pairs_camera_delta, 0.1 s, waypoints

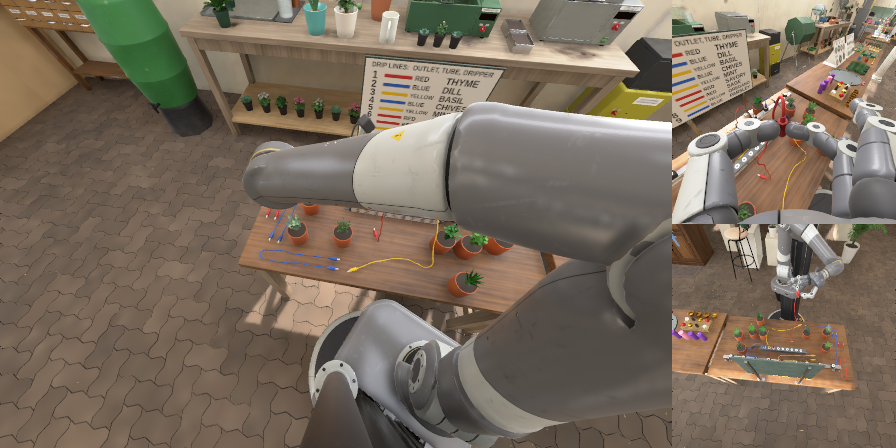R 140 -126 492, 84 -19 51, 45 75 -48, 6, tips 0 -17 159, 30 94 177, 0 12 161, -30 95 176. Base. Head 35 61. Camera 857, 0 -49 -87

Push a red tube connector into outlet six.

position x=+24 y=+16 z=+24 rotation rx=+0.2 ry=-0.9 rz=-1.2 grip=-6 thumb thumb_x=+0 thumb_y=+16 thumb_z=-10 index index_x=+0 index_y=+0 index_z=+0 middle middle_x=+0 middle_y=-25 middle_z=-17 ring ring_x=+0 ring_y=+0 ring_z=+0 | base forward=+0 left=+0 turn_left=+0.0
